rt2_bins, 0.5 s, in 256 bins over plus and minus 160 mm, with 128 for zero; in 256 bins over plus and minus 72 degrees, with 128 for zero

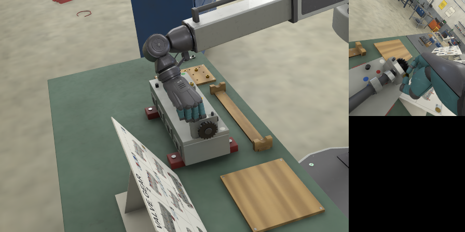R 769 186 146, 0 0 -100, -34 94 0, 0, tips 18 35 104, 19 60 104, 7 36 86, -9 31 78, -18 32 70. Base. Camera 1052 1185 850, -19 -81 -55, -95 30 -12

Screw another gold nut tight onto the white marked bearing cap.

0 127 126 127 128 127 47 255 129 130 126 128 125 126 128 127 125 128 127 126 129 127 125 128 128 128
